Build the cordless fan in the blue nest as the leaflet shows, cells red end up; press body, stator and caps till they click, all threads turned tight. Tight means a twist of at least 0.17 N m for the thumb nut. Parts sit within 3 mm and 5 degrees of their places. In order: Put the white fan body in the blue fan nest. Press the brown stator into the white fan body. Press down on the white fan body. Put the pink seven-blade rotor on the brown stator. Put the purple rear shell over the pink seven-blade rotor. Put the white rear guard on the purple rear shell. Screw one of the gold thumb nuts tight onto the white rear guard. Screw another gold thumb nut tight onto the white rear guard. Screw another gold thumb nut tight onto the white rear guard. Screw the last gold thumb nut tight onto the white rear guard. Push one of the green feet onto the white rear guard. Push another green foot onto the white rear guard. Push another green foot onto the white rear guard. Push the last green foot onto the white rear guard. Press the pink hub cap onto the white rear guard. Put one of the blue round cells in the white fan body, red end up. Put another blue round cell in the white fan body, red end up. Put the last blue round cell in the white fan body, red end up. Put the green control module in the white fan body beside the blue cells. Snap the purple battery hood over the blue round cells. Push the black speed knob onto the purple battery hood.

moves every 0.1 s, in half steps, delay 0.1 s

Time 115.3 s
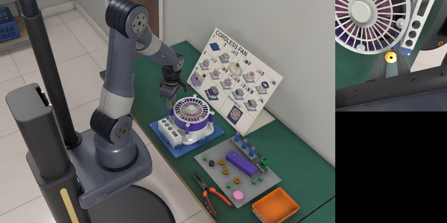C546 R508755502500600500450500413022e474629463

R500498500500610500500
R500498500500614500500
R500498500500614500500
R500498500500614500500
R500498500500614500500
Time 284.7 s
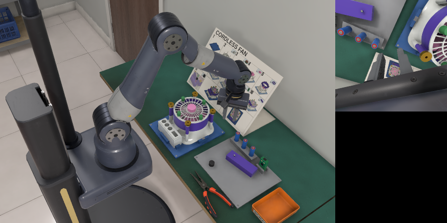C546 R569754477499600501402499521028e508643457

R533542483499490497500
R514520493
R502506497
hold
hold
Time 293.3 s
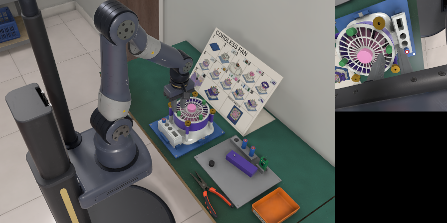C546 R520746486500600500415500447028e472627452

R604504465
R604508465
R602514464
R599522464
R599530464501500498500
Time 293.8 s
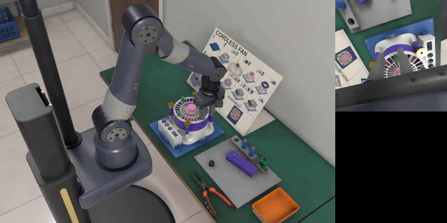C546 R548747476500600500415500447028e491633454

R599534464
R596536467
R593536467
R584536469
R564534475
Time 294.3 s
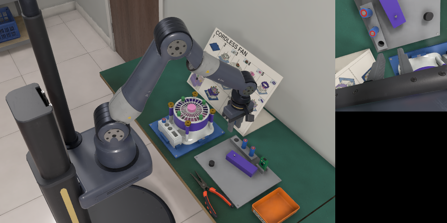C546 R574756467500600501415500447028e511645453

R541530484
R519516493
hold
hold
R498500499
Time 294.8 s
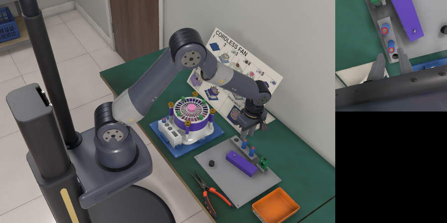C546 R582761464500600501415501447028e517649453

hold
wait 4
R498516499
R499534497
R499540497
R498534499
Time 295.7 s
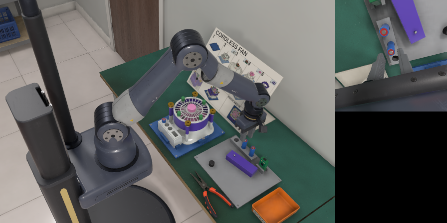C546 R582766464500600500415501447028e519652453

R498518499
R498504499
hold
R500498500500500500472
hold
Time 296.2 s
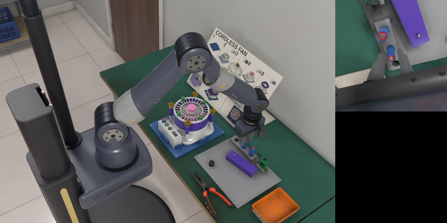C546 R582769464500600500415501447027e521653453

hold
hold
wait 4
R498476499
R496452499
R478436505
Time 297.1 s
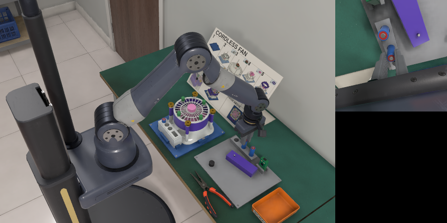C546 R582766464500600500415501447017e518650453

R456432512
R436432518
R421436523
R415440524
R413442524
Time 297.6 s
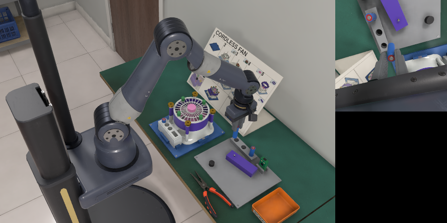C546 R566749469501600500415501447017e499636453

R415444524
R413444524
R410454525
R406464527
R403478528
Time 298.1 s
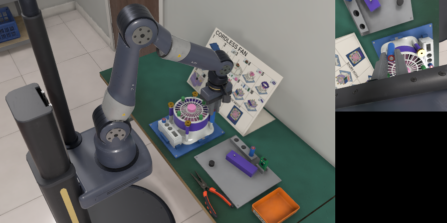C546 R542735476501600500415501447017e475627450

R400490528
R398496529
R398500529
R399506530
R406516527
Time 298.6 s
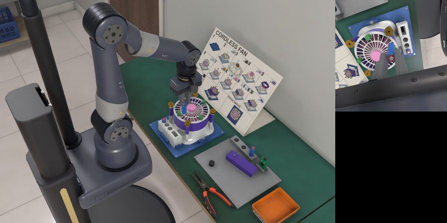C546 R515733484501600500415501447017e457625443

R436546518
R471574508
R492572502499500502500
R498550499
R498524499
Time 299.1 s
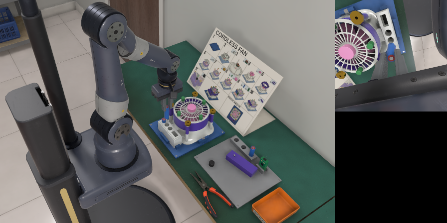C546 R504747487500600500415500447017e464626449

hold
R500500500
hold
R501502498
R501516498
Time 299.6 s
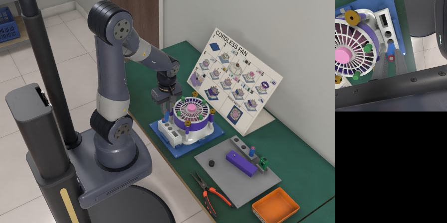C546 R503750487501600500415501447017e464626450

R503530499
R503530499
R501524498
R498524499
R498526499
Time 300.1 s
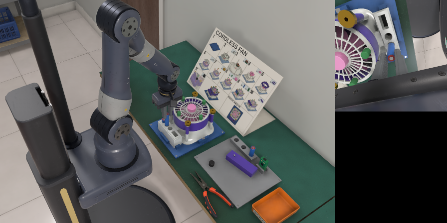C546 R504757487500600500415500447017e471627456

R501534498
R501542498
R500542500
R498536499
R498520499
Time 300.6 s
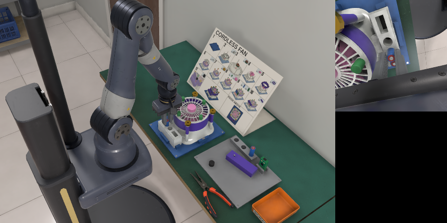C546 R504767487500600500415500447017e480631465

hold
hold
R500502500500500500510
R498500499500500500505
hold
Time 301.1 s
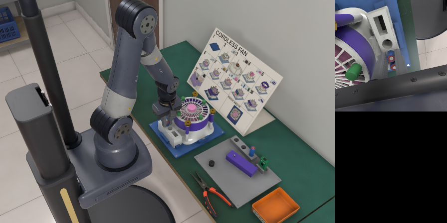C546 R504768487501600500416501447021e480632465

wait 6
R501498498
hold
hold
hold
R500486500
R500470500
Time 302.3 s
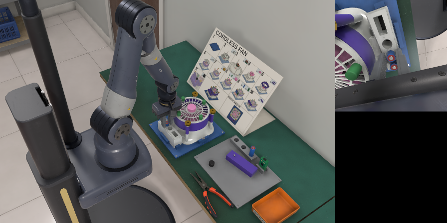C546 R504767487501600500416500447022e479631464

R501450498
R504434498500500500506
R517418492
R538418486
R566446476
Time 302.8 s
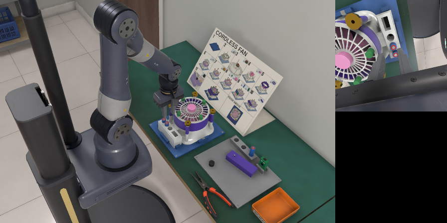C546 R508749486501600500415501447028e465626450

R589478465
R600496460
R603500459500500500500
R604506460
R602512461
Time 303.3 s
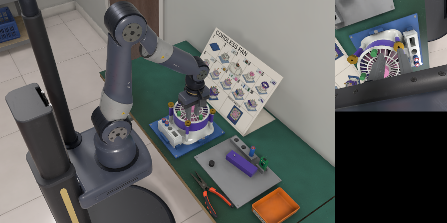C546 R534746476500600501415500447028e478628451

R602518461
R602524461
R600528460
R600528460
R600528460
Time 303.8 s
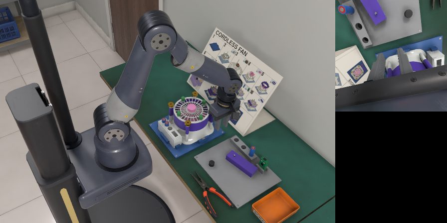C546 R561751465500600500415500447028e499637451

R599530462
R596530462
R588528464
R568528473501500498500
R541526484
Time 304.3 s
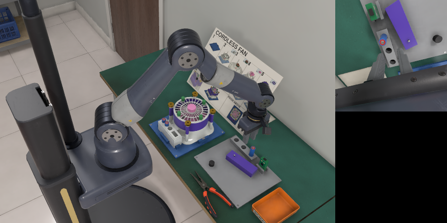C546 R585759455500600500415500447028e518649448

R520514491
hold
hold
R497500501
hold
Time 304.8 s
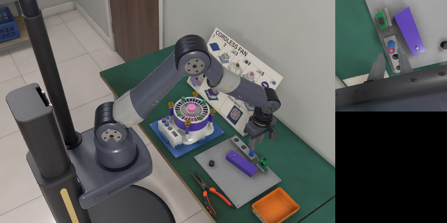C546 R588761454501600500415501447028e520651448

hold
hold
R497498501
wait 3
R498518499
R499536497
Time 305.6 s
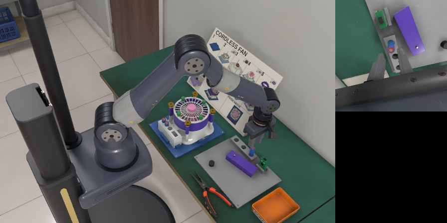C546 R587762455501600500415501447028e520652448

R499540497
R500532500
R500518500
R498504499
hold
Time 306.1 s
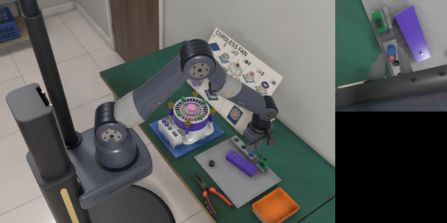C546 R588770454501600500415501447028e524655448

hold
R500498500500500500472
hold
hold
hold
hold
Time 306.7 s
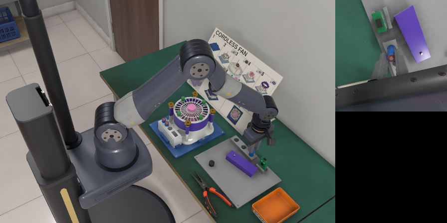C546 R588769454501600500415501447017e524655448

hold
R497476501
R494452498
R472442489
R443446477
R419458471
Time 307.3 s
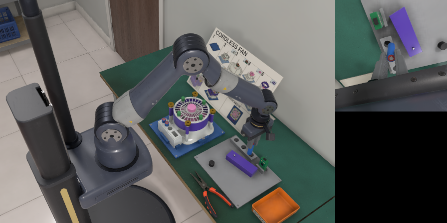C546 R582759452501600500415501447017e515647447

R400472471
R393482478
R391482489
R389482502
R390482512
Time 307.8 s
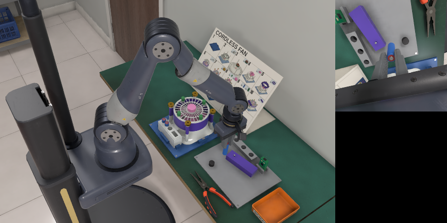C546 R553753448501600501415501447017e494633444

R394482524
R398482536
R402482551
R408484562
R417486570
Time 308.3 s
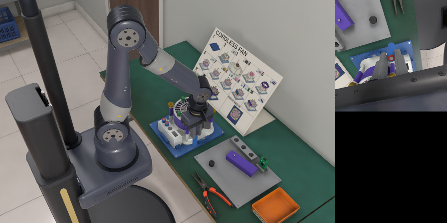C546 R526748460501600500416501447017e471626446

R422488576
R431490581
R439496582
R459508564
R476518541
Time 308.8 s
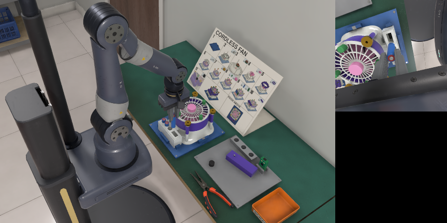C546 R508747480501600500416501446017e462625446

R490514520
R496504507500500500500
R500500500
hold
hold
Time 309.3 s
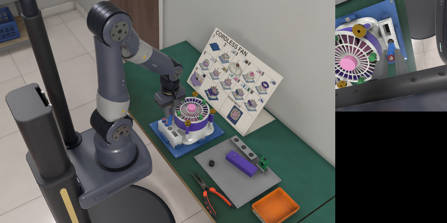C546 R507749482501600500416501446017e464626448

hold
R502500501
R503500499
hold
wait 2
R500516500
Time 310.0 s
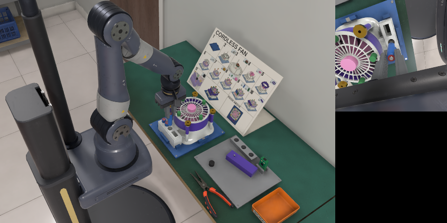C546 R507750482501600500416501446017e464626448

R502532501
R501532498
R501524498
R500522500
R500526500
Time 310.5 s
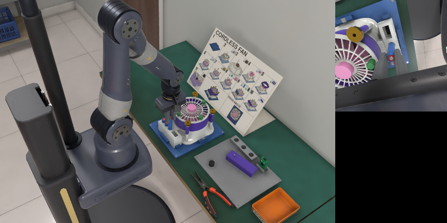C546 R507757482501600500416501446017e471627454

R501536498
R501542498
R500542500
R500534500
R501520498
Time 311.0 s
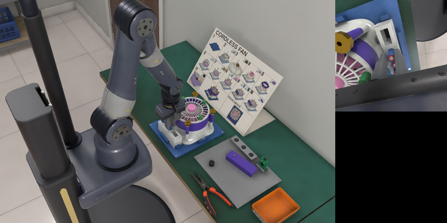C546 R507768482501600500416501446017e482631462

hold
hold
R500502500500500500510
R500500500500500500505
hold
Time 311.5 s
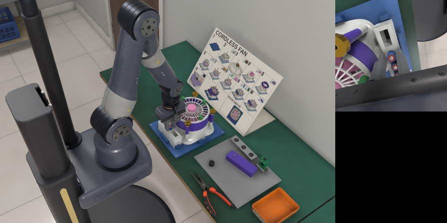C546 R507769483501600501415501447026e482631463

R501498498
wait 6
R498498499
hold
hold
hold
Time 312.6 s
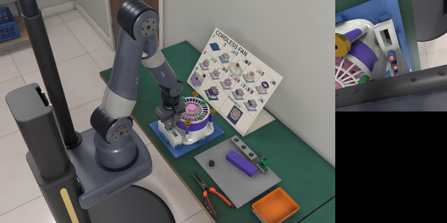C546 R507768482501600501416501446022e482631462

R499488497
R499470497
R500450500
R503434499500500500503
R510418495
R524414489
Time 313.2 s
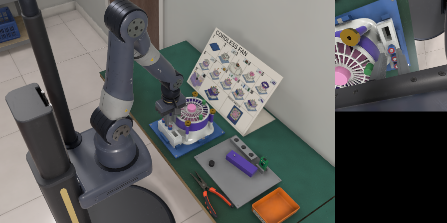C546 R508756482501600501416501447025e468626451

R554444475
R582484462
R596506455499498502500
R599510454
R599512454
